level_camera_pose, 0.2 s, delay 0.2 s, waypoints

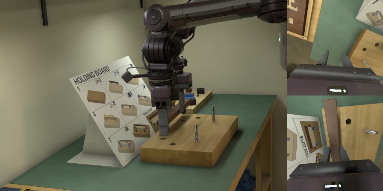R 82 412 1570, 0 100 1, 93 0 -36, 29. L 30 368 1204, 0 100 0, 10 0 100, 42. Base. Camera 514, -1 22 97, 100 6 0
R521603643500600501593500464029 L507592551500600500510500600042 B500500500

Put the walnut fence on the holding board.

R519604630500600500593500464000 L508592551500600500510500600042
